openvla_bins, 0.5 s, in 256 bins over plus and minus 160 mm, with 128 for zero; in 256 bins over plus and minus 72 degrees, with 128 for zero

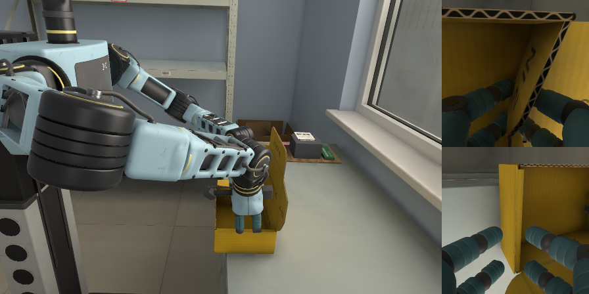R 61 173 704, 5 70 71, -2 -71 70, 19, tips 18 -19 130, 19 17 129, -19 16 129, -19 -19 130. L 56 178 966, 1 92 39, -2 -39 92, 0, tips 17 6 130, 19 -7 130, -19 -9 131, -19 5 130. Base. Camera 1331, 3 -92 -38

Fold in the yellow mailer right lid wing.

129 127 125 131 128 127 63 128 127 129 128 130 129 128 129 129 128 127 128 128 128 128 128 128 128 0 128 128 128 128 128 128 128 128 128 128 128 128 128 128 128
